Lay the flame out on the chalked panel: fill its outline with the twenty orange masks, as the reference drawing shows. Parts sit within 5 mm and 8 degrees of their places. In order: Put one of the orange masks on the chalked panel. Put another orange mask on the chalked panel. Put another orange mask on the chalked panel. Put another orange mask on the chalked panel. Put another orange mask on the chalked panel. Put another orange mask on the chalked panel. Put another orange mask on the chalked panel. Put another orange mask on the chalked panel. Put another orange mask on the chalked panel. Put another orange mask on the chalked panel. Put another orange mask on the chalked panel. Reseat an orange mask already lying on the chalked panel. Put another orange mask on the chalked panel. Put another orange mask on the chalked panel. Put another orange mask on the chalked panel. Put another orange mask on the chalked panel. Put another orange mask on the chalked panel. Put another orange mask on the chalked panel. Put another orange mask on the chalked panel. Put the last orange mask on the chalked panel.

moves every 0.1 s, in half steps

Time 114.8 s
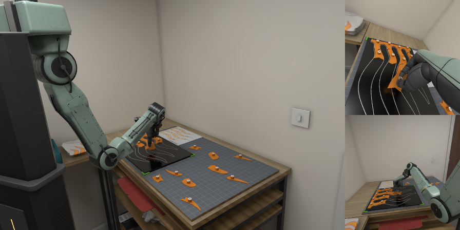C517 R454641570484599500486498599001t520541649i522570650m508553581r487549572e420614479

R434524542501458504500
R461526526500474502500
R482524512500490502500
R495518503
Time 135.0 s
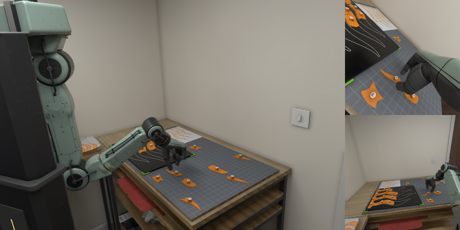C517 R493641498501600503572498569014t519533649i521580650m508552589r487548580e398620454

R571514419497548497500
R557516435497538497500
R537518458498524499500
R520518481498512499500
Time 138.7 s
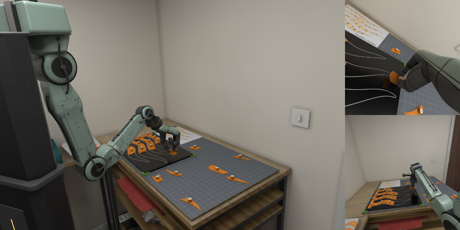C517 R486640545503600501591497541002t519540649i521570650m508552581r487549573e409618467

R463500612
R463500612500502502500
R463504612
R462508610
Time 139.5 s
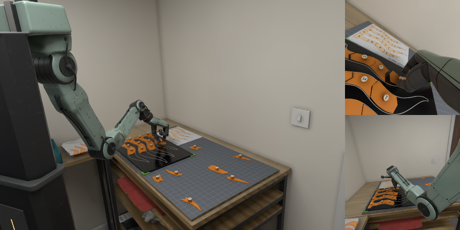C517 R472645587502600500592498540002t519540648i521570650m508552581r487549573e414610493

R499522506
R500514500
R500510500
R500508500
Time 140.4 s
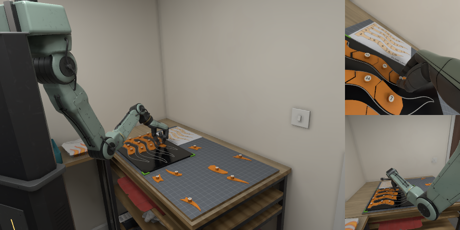C517 R472649588503600501592497539001t520541649i522570651m508552581r487550572e413611492

R499502502500506500500t501503499i500497499
R499502502500504500500t500501500i500499500
Rt501500500i500501500
Rt500499500
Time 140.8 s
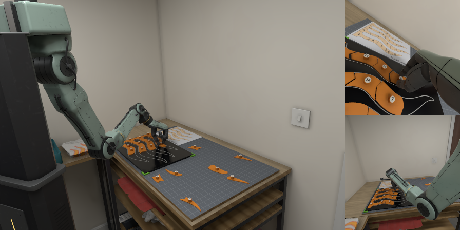C517 R472649588503600501593497537002t519540649i522570651m508552581r487550572e413610493

Rt501499500i500501500
Ri500501500
Rt501497500i500504500
Rt500496500i499505500
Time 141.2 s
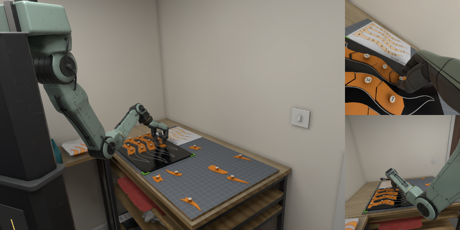C517 R472649588503600501593497537006t520538649i522573651m508552581r487550572e413610493

Ri499505500
Rt500499500m500500501r500500501
R500498500i500501500
R500496500
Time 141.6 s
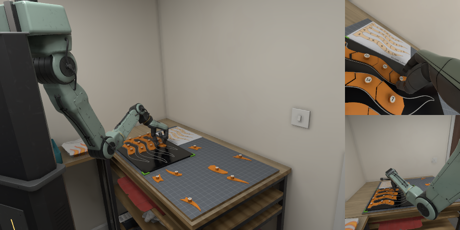C517 R472649588503600501593497537010t520536649i521576651m508552582r487550572e413610493

R500492500t500499500i500501500m500500503r500499503
R500490500t499496500i499504500m500501504r500498505
R500488500t499497500m500501504r500498505
R502482500500502500500t500498500m500500503r500499504
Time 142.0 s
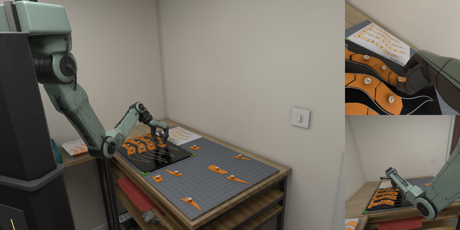C517 R472647588503600501593497537015t519533649i520580651m508553585r487548578e413610493

R508476498500506500500m500500503
R527478494500514500500i500499500
R550482486500526500500m500500502r500500501
R574488481500540500500m500500502
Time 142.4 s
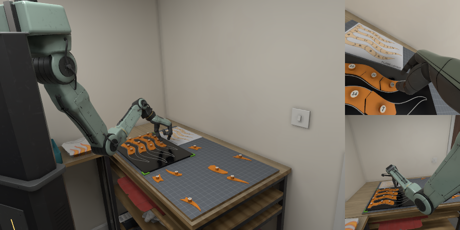C517 R480642586503600501597497522014t520533649i520580651m508553588r487548579e416608497

R593492476500552500500
R603496474498558500500
R603500474498558500500
R594502474500554498500
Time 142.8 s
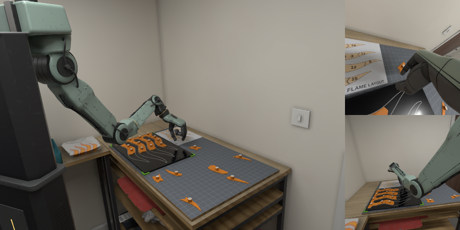C517 R502642580502600500598498479014t520533649i520580651m508553589r487548580e427600507

R587504475500548498500
R577506480500542498500
R568510482500538500500
R554514485500530500500
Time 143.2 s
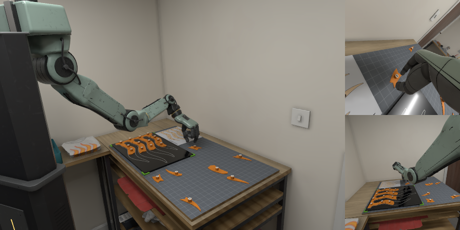C517 R518644575502600499586498450014t520533649i520580651m508553589r487548580e439588515

R533514492500518498500
R514514497500510498500
R503510497
R500506500
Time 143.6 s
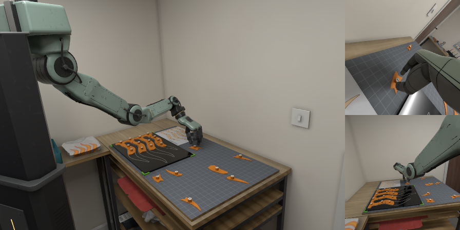C517 R521647574502600498583497444014t520533649i520580651m508553589r487548580e443582519

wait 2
R500500500
hold
R500502500t500503500i500497499
R500512502i501494499m500500499r500500499
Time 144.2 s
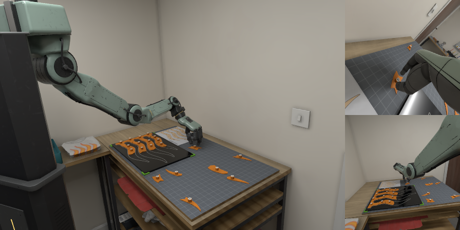C517 R521647575502600499583497444014t520533649i520579650m508553589r487548580e443582519

R502518501t500501500i500498500m499500500r500501500
R500518500t500502500i500498500r500500501
R500512500t500503499i500498499r500500499
R500508500t499500500i500499500r500499500
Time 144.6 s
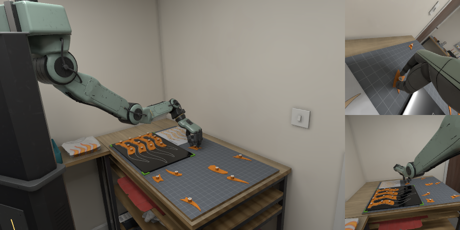C517 R521651575502600498583497444009t520536649i521575650m507553589r487548580e444581519

Rt499503500i500497500
R500502500t500503501r500500501
Rt500504500i500496500
Rt500505500i500496500
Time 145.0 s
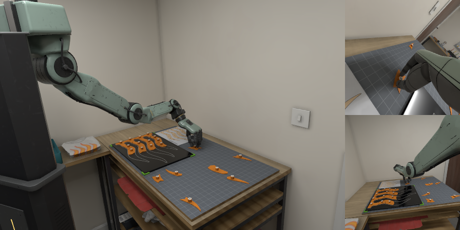C517 R522651575502600499583497444005t519539649i521572650m507553589r487548580e444580520

Rt500504499i500497499r500500499
R500498500t501505499i501496499m501500497r500500497
R500490500t501506498i501495498m501500496r500500496
R500478500i501495499
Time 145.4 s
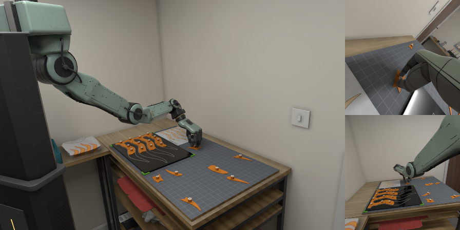C517 R522650575502600499583497444003t519540649i521571650m508553587r487548577e444581519

R498466500500498500500m500500496r500500496
R494462499500490500500m500500496
R485466497500478500500
R479472497500468500500m500500498r500501498
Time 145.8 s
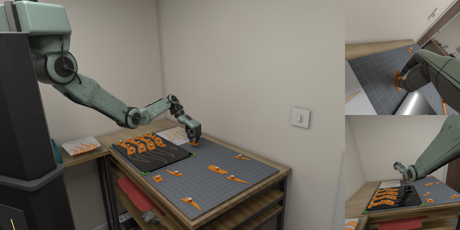C517 R521644575503600499586497449002t519541648i522571650m508553583r487548574e441586516

R472480496500458500500
R468490495500450500500
R466498494500446500500
R461500493500438500500
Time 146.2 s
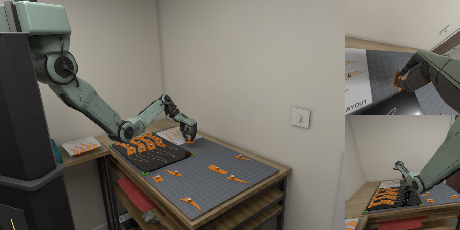C517 R513640574503600500599497486002t519541648i522571650m508553581r487549572e433599504

R455500492500428500500
R451500493500426500500
R453500493500426502500
R455500492500426502500
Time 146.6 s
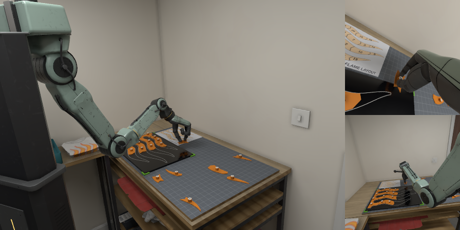C517 R504640573503600501594497534002t519541648i522571650m508553581r487549572e426609490

R453502495500428502500
R453502495500428502500
R455500494500428502500
R453502495500426502500
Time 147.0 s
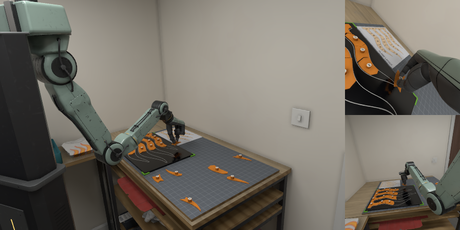C517 R493640571502600502556497583002t519541648i522570650m508553581r487549572e424612482

R453502495501426504500
R453502493501424504500
R451500493500422502500
R447500494499418502500
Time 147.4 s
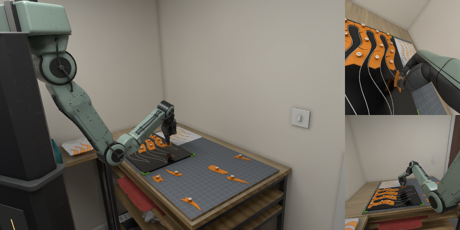C517 R482640569501600503501497600001t519541648i522570650m508553581r487549572e427611481

R445504494499416504500
R447508494499416504500
R453516493499426502500
R462520495499438502500
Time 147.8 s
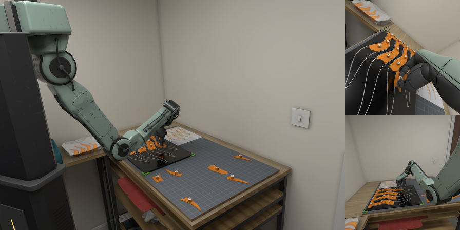C517 R472641568500600503449497586001t519541648i522570650m508553581r487549572e432608487

R472524496497456503500
R484524500497476503500
R494522499499490502500
R500516498
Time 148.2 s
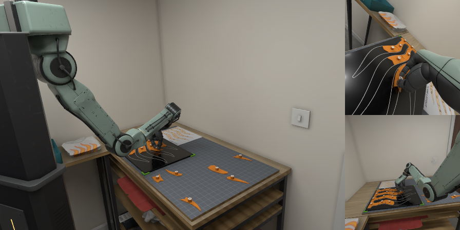C517 R466647568498600501427497568001t519541648i522570650m508553581r487549572e434606490

R500510498
R500506500
R500504500
hold
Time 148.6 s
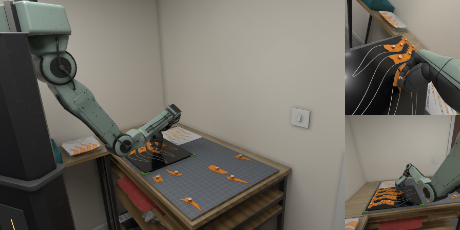C517 R466649567497600501427497568001t519541648i522571650m508553581r487549572e434606490

hold
R500502502500506500500
R501500504500510500500t500503499i500497499
Rt500501500i500499500
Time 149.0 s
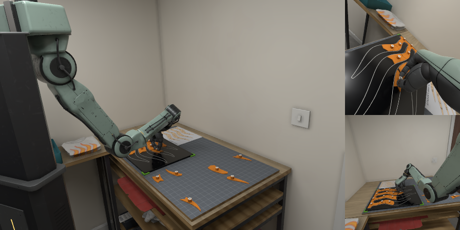C517 R466649568498600502430497571001t519541648i522571650m508553581r487549572e433607489

R500502500500502500500t500499500i500501500
hold
Rt500499500i500501500
R500500500t500499500i500501500
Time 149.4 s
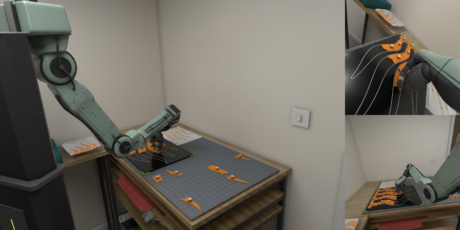C517 R466649568498600502430497571003t519540648i522572650m508553581r487549572e433607489

Rt500497500i499503500
Ri500503500
Rm500500501r500500501
Ri500502500m500499504r500499504
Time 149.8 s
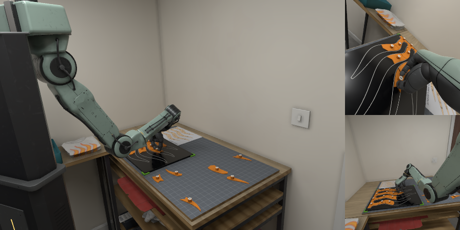C517 R466649568498600502430497571007t519537648i522575650m508553582r487549573e433607489

Rm500500506r500499506
R500496500m500500506
R500494500t500498501i499502500m500500503r500500504
R500490500t501495501i499504500m500500502
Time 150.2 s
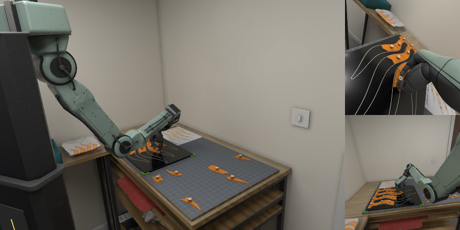C517 R466648568498600502430497571008t519537648i521576650m508552588r487548578e433607489

R500486500t501496500
R504482499500502500500
R509478494500504500500
R524478480500510500500
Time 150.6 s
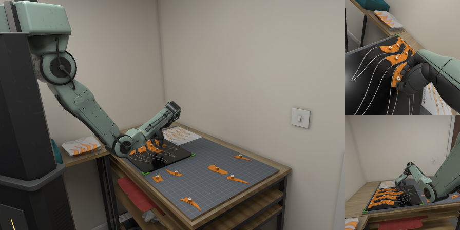C517 R468644567498600502432497573014t520533648i520580650m508553589r487548580e434606489

R543480465500516500500
R566486449500524500500
R583494435500532500500
R592500427500536500500
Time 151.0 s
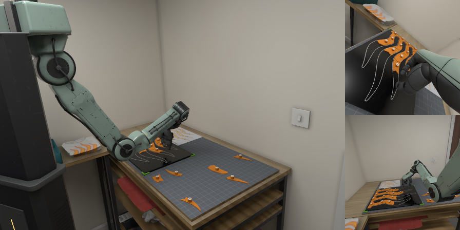C517 R484641554498600503448497585014t520533648i520580650m508553589r487548580e437607483

R596500426500536500500
R596500428498536499500
R594500428498536499500
R594500426500536498500
